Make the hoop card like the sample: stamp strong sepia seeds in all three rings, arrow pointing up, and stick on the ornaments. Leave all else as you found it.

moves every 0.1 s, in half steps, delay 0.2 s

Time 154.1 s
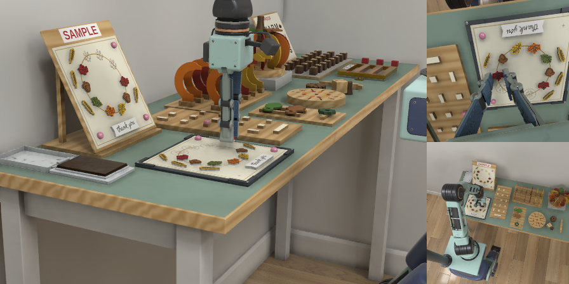C516 R512589574501600501470501405025e553446546

R500510500
R500508500
hold
hold
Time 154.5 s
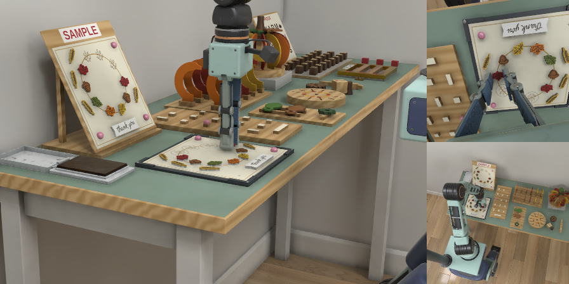C516 R512592574501600501470501405025e551448547

R500502500500500500510
R500502500498500501509
R500502500
hold
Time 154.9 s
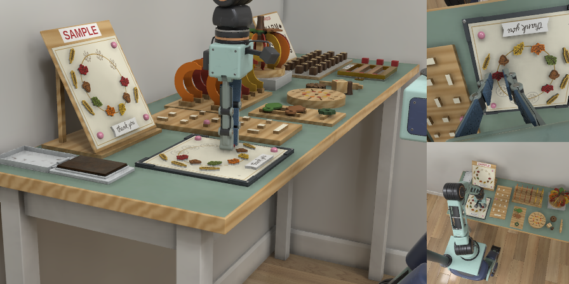C516 R512593574501600501470501405028e551448547

R500500500
R500492500e500496487
R500484503503500500500e506492485
R500484520513500507500e512488480
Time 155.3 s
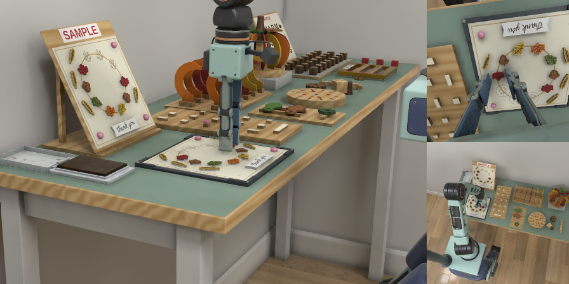C516 R512593574500600500470500405034e551448548

R502492539523500513500e512488476
R502498529517500509500e503494485
R500504510e499500496
R500506503
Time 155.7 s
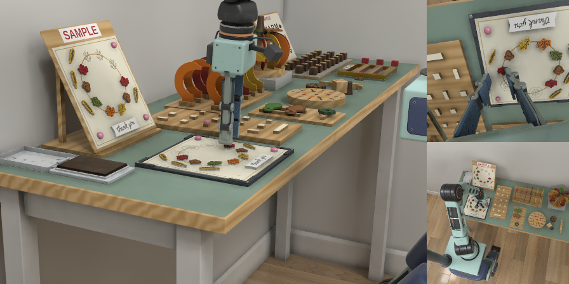C516 R512590578495600509470507405034e553446544

R500506500
R500504500
hold
R500502500
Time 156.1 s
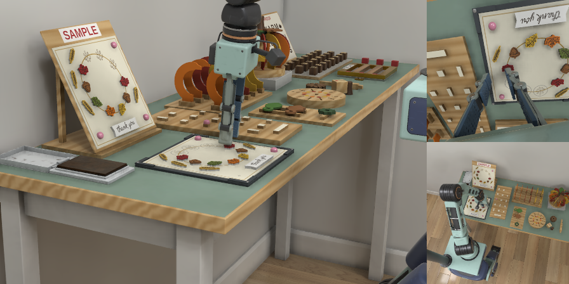C516 R512591579494599512470509405034e552446543

R500498500
R500500500
R500502500
R500504500
R500504500
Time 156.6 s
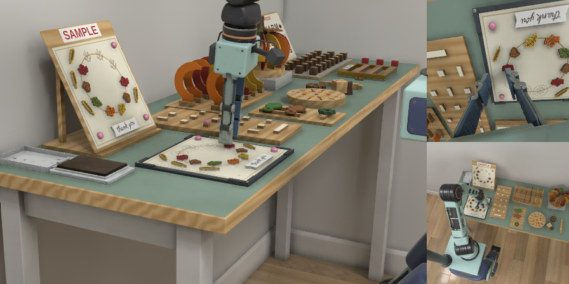C516 R512591579494599512470509405034e553446543

R500494500
R500486500
R502486499
hold
hold
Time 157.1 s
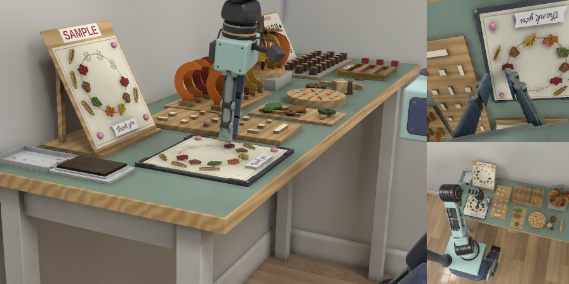C516 R512589579494599512470509405034e553445543

hold
R491478517499502498491
R482460539496506498500
R473462566492510496500
R465476588488512494500
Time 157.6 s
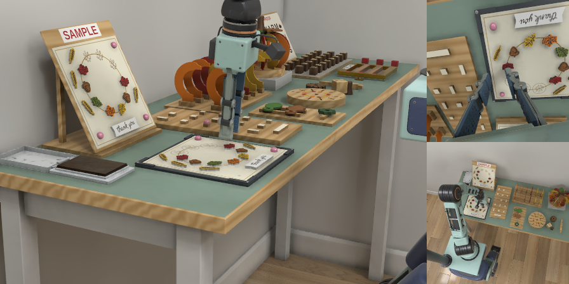C516 R511587581494599511469509405034e555444543

R462494595488514494500
R465508588489514496500
R473520564493510498500
R484524538497506500500
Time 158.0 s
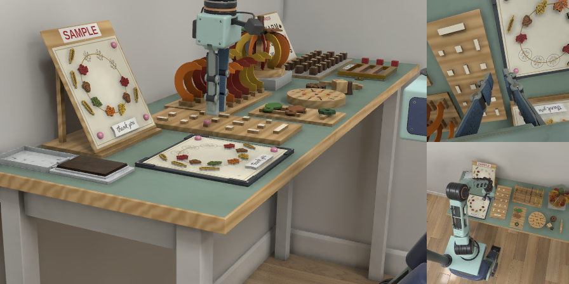C516 R504581598499600504461504408025e551449553

R494516515
hold
R500500500500500500500
hold
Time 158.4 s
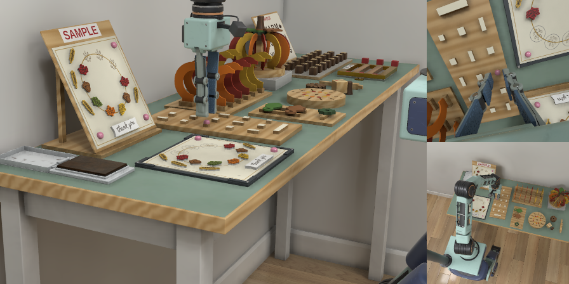C516 R500585607501600500456501410025e546456560

hold
R500510500
R500520500
R498522501
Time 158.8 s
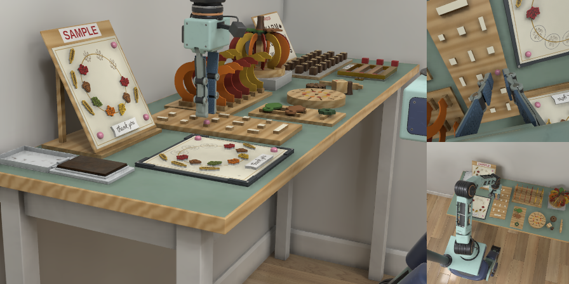C516 R500585607501600500456501410025e545456561

R498516501
R500510500
hold
hold
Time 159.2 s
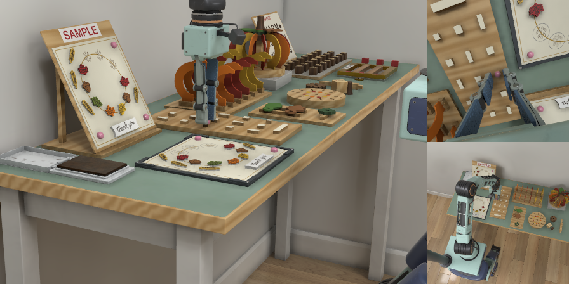C516 R500589607501600500456501410025e544458562

hold
R500500500500500500485
hold
hold
hold
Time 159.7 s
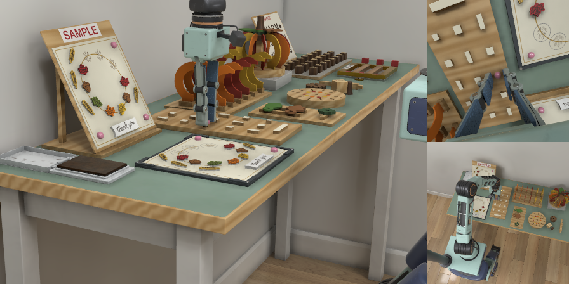C516 R500590607501600500456501410024e544458562

hold
hold
R501490492500502500497
R503474478500506500497
R509468453500514500497
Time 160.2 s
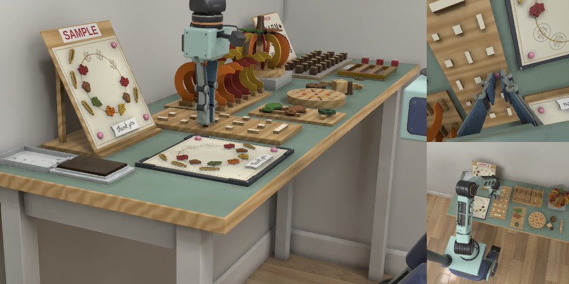C516 R500590607501600500456501410012e544458562

R516478422500524500497e515466438
R518492403500530500497
R518498395500532500497
R520498396500532500500
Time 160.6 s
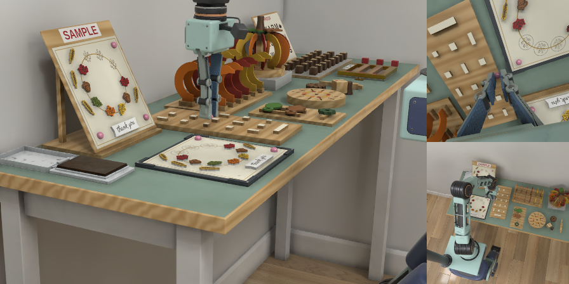C516 R502585597501600500447501415012e547452554

R520500396499532498500
R519502394499532498500
R518502395499532498500
R519504394499532498500
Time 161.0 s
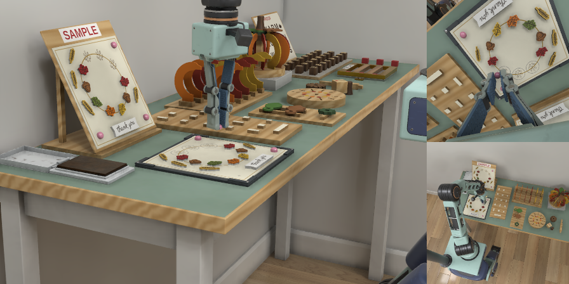C516 R507584575500600501428501430012e551447539

R519506397500532500500
R518510400500530500500
R518512403499528498500
R514514421497524500500
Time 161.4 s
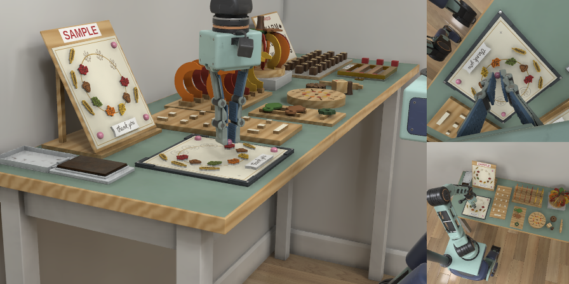C516 R511585552501600501414501449012e556444526

R511518446497518500500
R505514471500510500500
R501508489
hold
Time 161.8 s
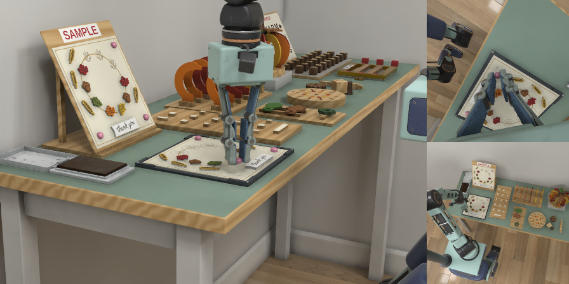C516 R515588535501600501406501465012e559444517

hold
R500500500
R500504500
R500512500497500500500
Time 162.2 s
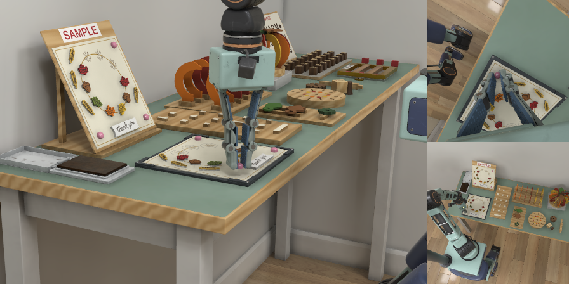C516 R515589534501600501406501467012e558445515

R500516500
R500514500
R500512500
R500508500
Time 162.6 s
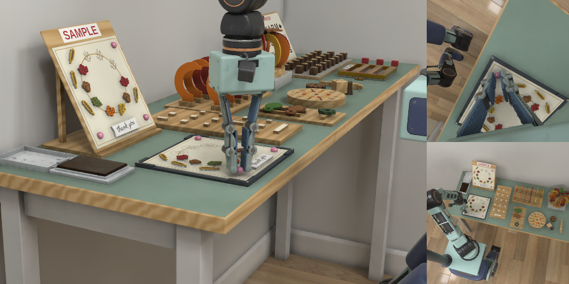C516 R515591534501600500406501467012e556446516

R500504500
hold
hold
R500502500500500500509
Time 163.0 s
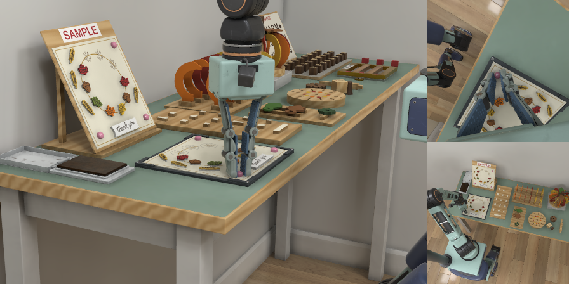C516 R515593534501600500406501467012e555447517

hold
hold
hold
R500496500
R500482500
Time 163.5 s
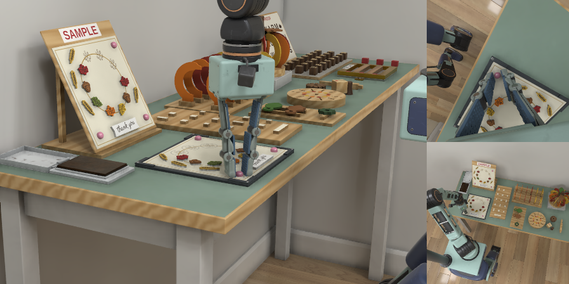C516 R515593534501600500406501467021e555447517

R508478501
R522486503
R524498504
R512504503e501500494
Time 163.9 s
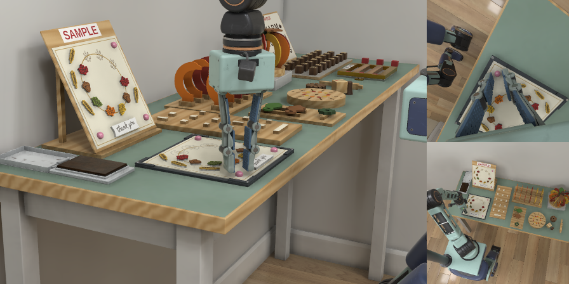C516 R516590534501600500406501467022e558445517

R503506500e497504492
R500506500
R498506501
R500504500
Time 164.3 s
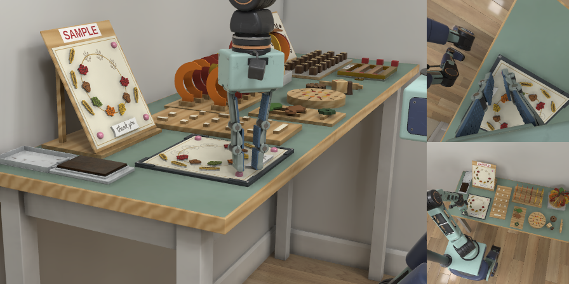C516 R519590534501600500406501467022e559444516

hold
R500498500
R500496500
R500498500
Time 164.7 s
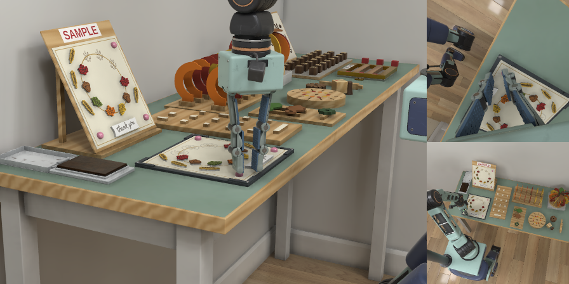C516 R519591535501600500406501467021e558444517

R500504500
R500506500
R500498500
R500486500
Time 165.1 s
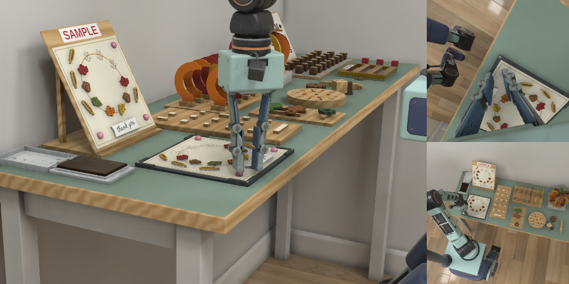C516 R519591535501600500406501467022e558444517

R500482500
hold
hold
hold
